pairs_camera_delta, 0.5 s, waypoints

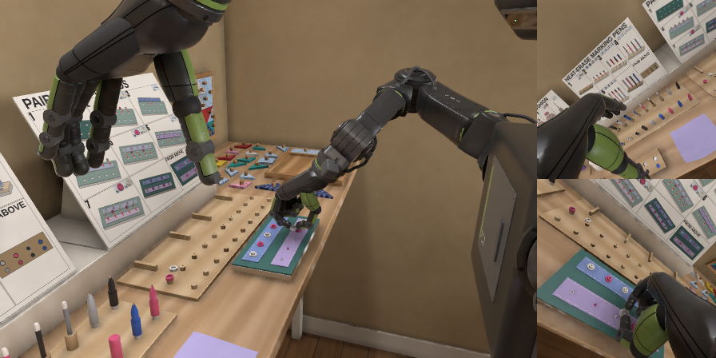R 52 104 864, 0 94 34, -94 -12 32, 2, tips 18 34 106, 18 58 108, 7 44 68, -10 41 61, -21 40 55. L -104 -13 352, 0 94 34, 94 11 -31, 96, tips 15 12 123, 21 -106 124, 4 -106 125, -13 -107 122, -28 -104 102. Base. Camera 435, 0 -94 -34

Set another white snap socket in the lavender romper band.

R: position x=+1 y=+13 z=+5 rotation rx=+0.0 ry=-0.5 rz=-0.3 grip=-2 thumb thumb_x=+0 thumb_y=+2 thumb_z=+0 index index_x=+0 index_y=-3 index_z=-1 middle middle_x=+0 middle_y=+0 middle_z=+0 ring ring_x=+0 ring_y=+0 ring_z=+0 little little_x=+0 little_y=+0 little_z=+0 | L: position x=-1 y=+0 z=+0 | base forward=+0 left=+0 turn_left=+0.0
